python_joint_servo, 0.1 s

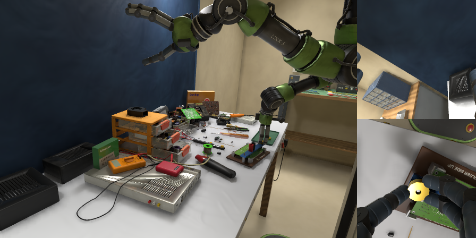R joints -34 -15 82 -38 -81 -62, 301 -154 58, 1 1 -100, -30 96 1, 14, tips 0 -16 144, 12 15 146, -12 15 146. L joints 35 -6 124 32 -75 7, 561 443 495, 93 35 -9, 12 -54 -83, 126, tips 0 75 145, 12 -74 147, -12 -74 147. Torso joints 833. Base. Camera 170 945 475, 45 -84 -30, -87 -49 3
right.servo_j([-0.586, -0.264, 1.424, -0.668, -1.419, -1.087])
right.gripper.move(0.014)
right.move_thumb(0.000, -0.016, 0.144)
right.move_index(0.012, 0.015, 0.146)
right.move_middle(-0.012, 0.015, 0.146)
left.servo_j([0.604, -0.103, 2.156, 0.561, -1.306, 0.118])
left.gripper.move(0.126)
left.move_thumb(0.000, 0.075, 0.145)
left.move_index(0.012, -0.074, 0.147)
left.move_middle(-0.012, -0.074, 0.147)
torso.move(0.833)
base.move(0.000, 0.000, 0.000)

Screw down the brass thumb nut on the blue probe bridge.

right.servo_j([-0.490, -0.162, 1.338, -0.431, -1.723, -0.655])
right.gripper.move(0.001)
right.move_thumb(0.000, 0.004, 0.135)
right.move_index(0.012, 0.001, 0.140)
right.move_middle(-0.012, 0.002, 0.140)
left.servo_j([0.605, -0.103, 2.155, 0.562, -1.306, 0.117])
